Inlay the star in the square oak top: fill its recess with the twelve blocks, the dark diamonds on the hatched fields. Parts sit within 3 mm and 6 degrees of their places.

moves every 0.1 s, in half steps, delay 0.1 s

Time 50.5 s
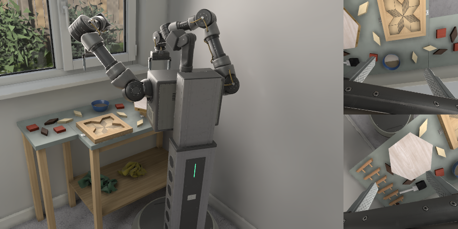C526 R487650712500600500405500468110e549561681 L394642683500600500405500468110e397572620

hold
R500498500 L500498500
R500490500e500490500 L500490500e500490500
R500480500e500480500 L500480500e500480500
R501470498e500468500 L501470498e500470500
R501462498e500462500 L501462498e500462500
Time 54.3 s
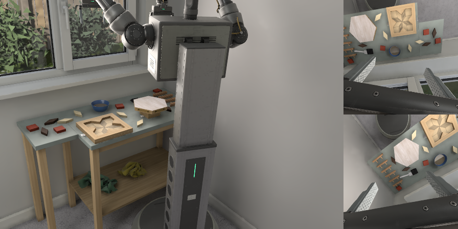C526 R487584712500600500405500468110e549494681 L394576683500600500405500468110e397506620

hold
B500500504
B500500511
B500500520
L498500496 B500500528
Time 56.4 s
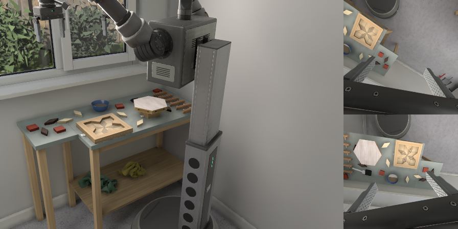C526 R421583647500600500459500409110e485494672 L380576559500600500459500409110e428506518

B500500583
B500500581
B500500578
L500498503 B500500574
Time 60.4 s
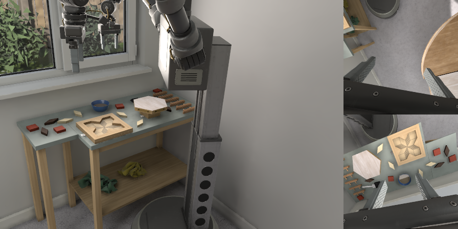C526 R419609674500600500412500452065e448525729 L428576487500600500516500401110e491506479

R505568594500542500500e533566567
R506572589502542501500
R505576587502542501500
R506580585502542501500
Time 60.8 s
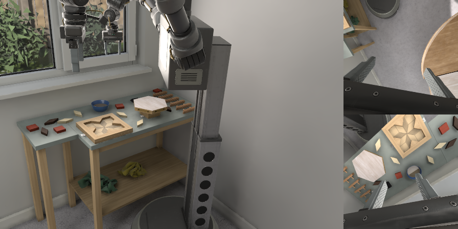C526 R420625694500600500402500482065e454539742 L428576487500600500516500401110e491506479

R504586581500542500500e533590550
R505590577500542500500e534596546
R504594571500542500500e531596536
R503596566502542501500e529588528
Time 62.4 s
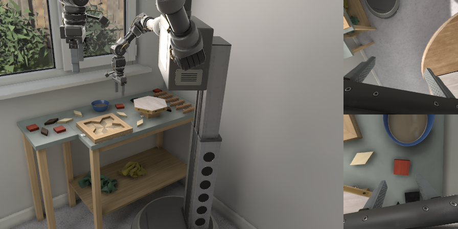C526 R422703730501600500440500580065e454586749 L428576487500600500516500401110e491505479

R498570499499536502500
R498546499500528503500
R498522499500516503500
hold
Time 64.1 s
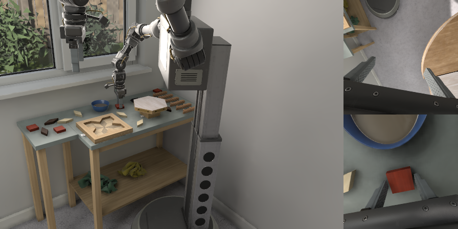C526 R421720730500600500460500592060e449596744 L428576487500600500516500401110e491505479

R500500500500500500460
R500498500500500500460
R500498500500500500490
R500500500500500500490
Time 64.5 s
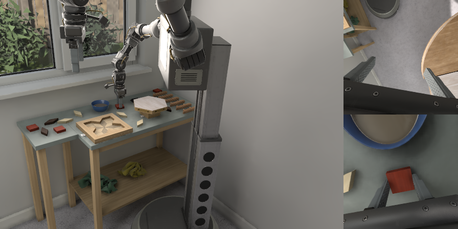C526 R421720730500600500460500592051e449596744 L428576487500600500516500401110e491505479

R501498498500500500490
R501484491
R504466481
R504456459500510500500
R509456438500522500500
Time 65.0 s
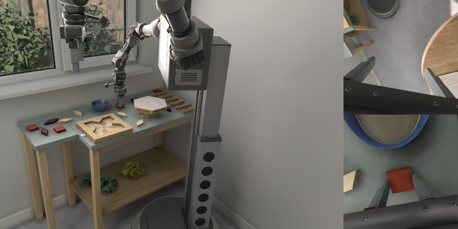C526 R422715727500600500462500592051e450593745 L428576487500600500516500401110e491505479

R510462419500534500500
R513470412500538497500
R511476408498540499500
R512482406500540500500
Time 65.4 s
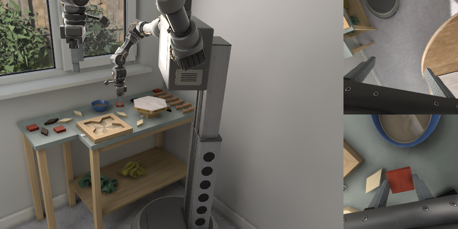C526 R424709710500600500485500599051e448593744 L428576487500600500516500401110e491505479

R512486406500542500500
R513490404500540500500
R515492405498540499500
R513494404500540500500e446522448
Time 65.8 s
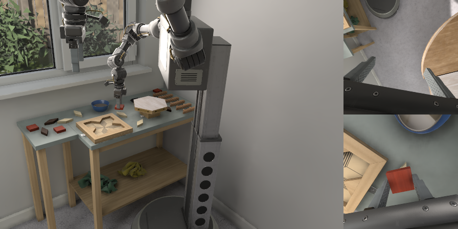C526 R427707692500600500512500599051e441597738 L428576487500600500516500401110e491505479

R512496406501542498500
R511498405500542500500
R512500406498542499500
R513502404500542500500
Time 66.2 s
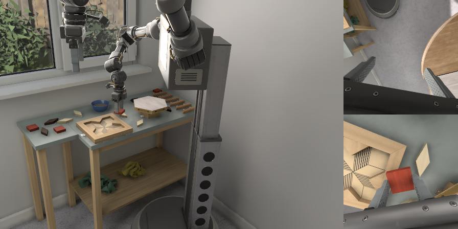C526 R429706676500600500536500593051e431602726 L428576487500600500516500401110e491505479

R513506404500540500500
R514508407500540500500
R513512412500542500500e461534416
R512516420500540500500e469532419
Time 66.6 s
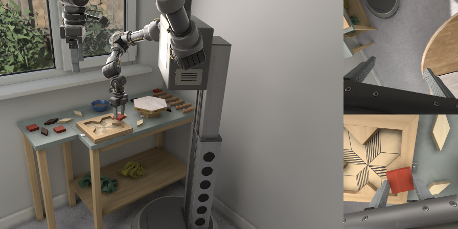C526 R432708656500600500562500578051e423609710 L428576487500600500516500401110e491505479

R509520443500536500500
R504520466500528500500
R503512485500516500500
R501506496
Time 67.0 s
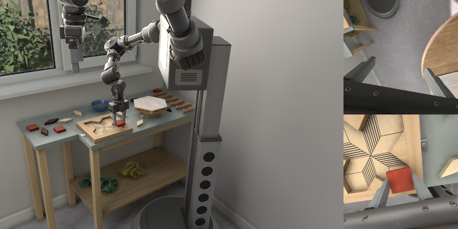C526 R434711648500600500576500565051e421614701 L428576486500600500516500401110e491505479

hold
R500500500
hold
R500500500500502500500
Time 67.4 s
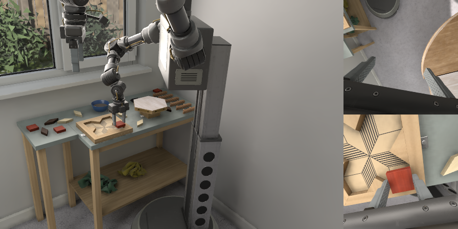C526 R434711648500600500576500565051e421614701 L428576487500600500516500401110e491505479

R499504502
R499508504
R500510503
R499510502
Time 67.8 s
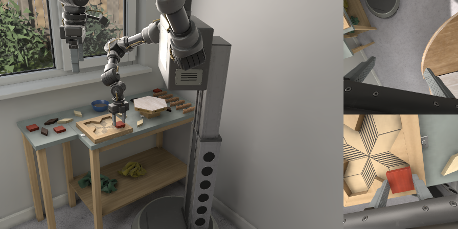C526 R434712648500600500577500564051e421615701 L428576487500600500516500401110e491505479

R500510500
R500510500
R500510500
R500510500
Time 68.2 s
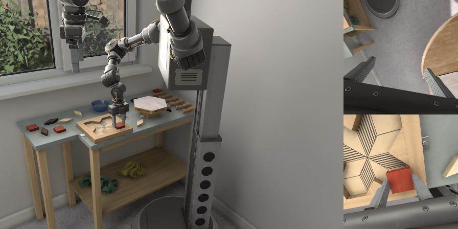C526 R433715648500600500577500564051e422616701 L428576487500600500516500401110e491505479

R500508500
R500506500500500500510
R500502500500500500503
hold
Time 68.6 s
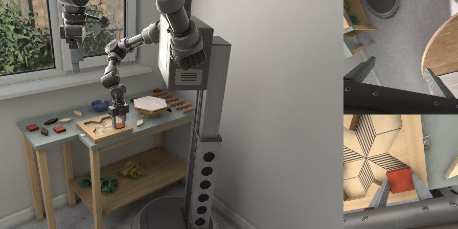C526 R433716648500600500577500564062e422617701 L428576487500600500516500401110e491505479

hold
hold
hold
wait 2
R511486508500510500497
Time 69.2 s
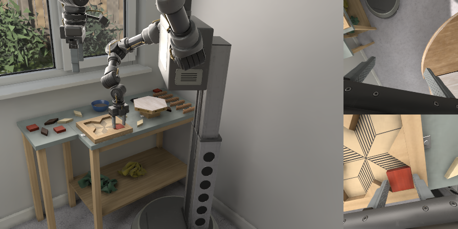C526 R433716648500600500577500564054e422617701 L428576487500600500516500401110e491505479

R523474519500520500500
R544470535500526500500
R560476550500528500500
R576486558500530500500
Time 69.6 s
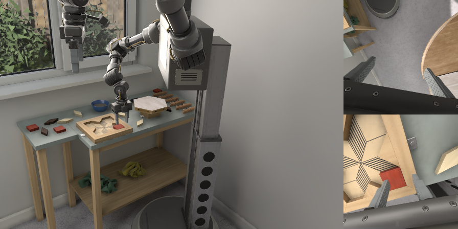C526 R441711654500600500586500552051e425615708 L428576486500600500516500401110e491505479

R578494562500530500500e542502562
R578504562500530500500e550506564
R575514560500528500500e559510566
R568532553500530500500e565518560
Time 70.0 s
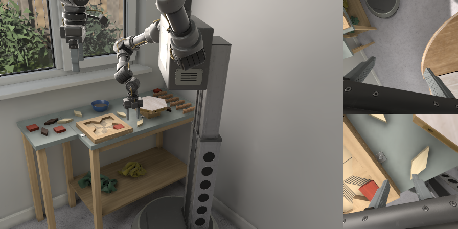C526 R455711666500600500594500533051e434617720 L428576487500600500516500401110e491505479

R552544541500528500500
R529544525500526500500
R510536510500522500500
R503520500498514499500
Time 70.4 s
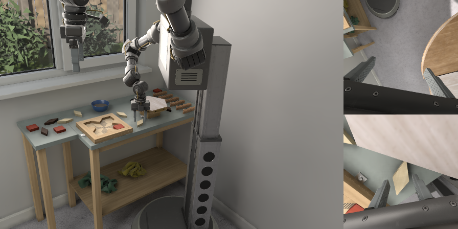C526 R462719672500600500599500516051e443620727 L428576487500600500516500401110e491505479

hold
hold
hold
R500500500
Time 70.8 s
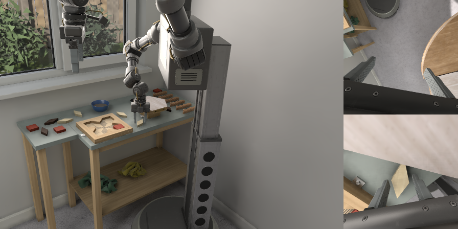C526 R462720671500600500599500514051e444621727 L428576487500600500516500401110e491505479

R500500500500500500460
R498500499500500500460
R498500499500500500460
R500500500500500500461
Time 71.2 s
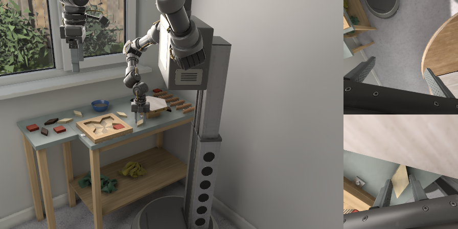C526 R462720671500600500599500514036e444621727 L428576487500600500516500401110e491505479

hold
hold
R497490500
R493472500
R479450495500502500500
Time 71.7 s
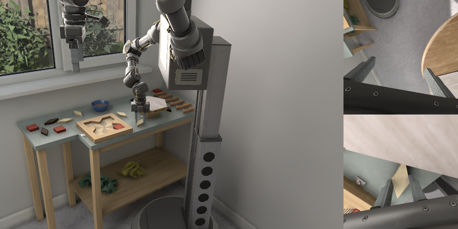C526 R461717671500600500599500513036e443620727 L428576487500600500516500401110e491505479

R456438489502506501500
R433438484502510501500
R413448481500512500500
R403464478501512498500e448456476
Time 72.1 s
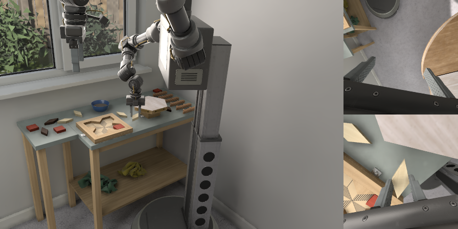C526 R451707669500600500600500508036e435612725 L428576487500600500516500401110e491505479

R398478478500512500500e455464471
R398490478500510500500
R397500476500512500500
R400512479500512500500
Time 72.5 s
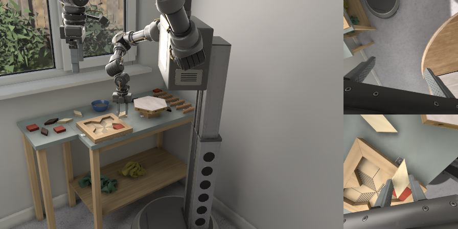C526 R431704664500600500600500501036e428607719 L428576487500600500516500401110e491505479

R411524481502512501500
R433532484500510503500
R461532490499510502500
R483524496499508502500
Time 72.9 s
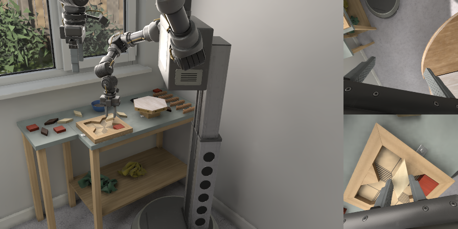C526 R417710661500600500600500493036e425609713 L428576487500600500516500401110e491505479

R494512501
hold
hold
hold
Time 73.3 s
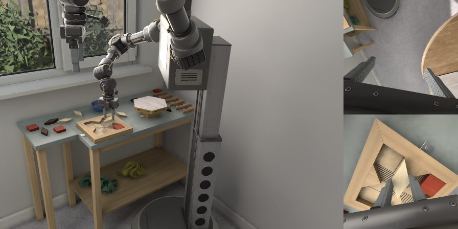C526 R416711661499600500600501491036e425610713 L428576487500600500516500401110e491505479

hold
R502504501
R502508501
R502510501
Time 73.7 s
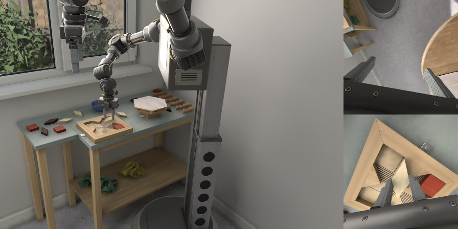C526 R417712661500600500600500491036e425610713 L428576487500600500516500401110e491505479

R500510500
R500510500
R501510498
R501510498
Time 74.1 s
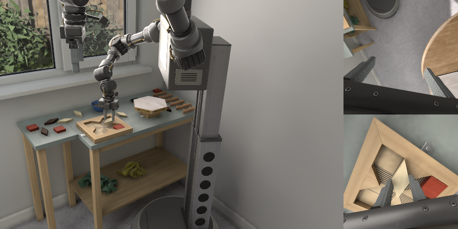C526 R417714661500600500600500491036e425611712 L428576487500600500516500401110e491505479

R500510500
R500508500
R500506500500500500510
R500504500500500500503
